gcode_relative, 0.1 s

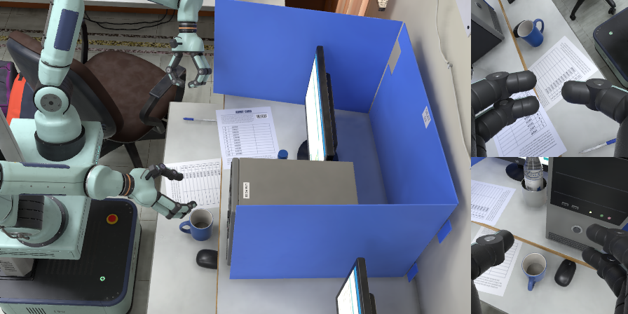R 516 -168 363, 76 28 -59, 34 -94 0, 83, tips 0 -54 177, 15 52 178, -15 52 178. L 504 262 332, 3 -69 -72, -86 35 -37, 24, tips 0 24 159, 15 -23 160, -15 -23 160. Camera 621 -985 1725, 3 57 -82, 100 2 5

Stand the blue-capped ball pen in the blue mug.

T1 G91 G1 X-0.6 Y-2.1 Z0.1 A0.0 B0.2 C0.4 S83.4
T2 G91 G1 X-1.0 Y0.5 Z-1.8 A0.2 B0.0 C-0.6 S24.4
